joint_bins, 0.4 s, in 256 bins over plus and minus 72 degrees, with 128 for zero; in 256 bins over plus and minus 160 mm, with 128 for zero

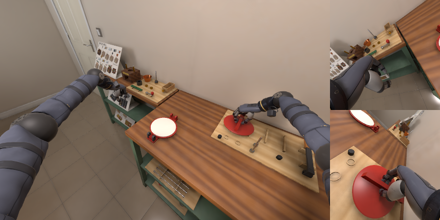R joints 67 48 -58 41 103 -71 -68, 646 -440 45, 0 -1 -100, 62 78 -1, 17, tips 15 30 124, 24 63 125, 6 63 125, -10 40 66, -21 39 59. L joints 80 28 -69 42 82 -59 -17, 760 263 117, 0 0 -100, -90 44 0, 13, tips 15 -27 124, 15 -66 125, 6 -44 74, -10 -40 66, -22 -39 60. Torso joints 701. Base. Head 0 40. Camera 135 0 562, 76 0 -65, 0 -100 0

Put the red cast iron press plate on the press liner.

128 128 128 128 128 128 128 0 128 135 127 127 124 127 128 124 127 128 128 128 128 128 128 128 128 128 128 128 128 128 34 128 128 128 128 128 128 128 128 128 128 128 128 128 128 128 128 128 128 128 128 128
